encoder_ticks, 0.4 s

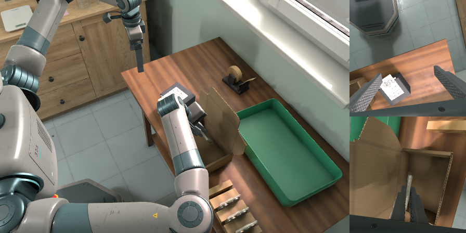R joints 94 23 -90 109 64 -83 -13, 663 -18 139, 49 10 -86, -85 -16 -50, 9. L joints 123 58 -102 114 112 -97 56, 504 330 257, 0 0 -100, 0 100 0, 128. Torso joints 578. Camera 384 -560 1035, 18 57 -80, 95 -30 0
3114,2311,1027,3291,2780,1104,1899,9,3442,2711,884,3350,3319,942,2682,128,578

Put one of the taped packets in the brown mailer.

3092,2301,995,3253,2749,1145,1890,0,3446,2709,886,3346,3323,938,2681,128,574
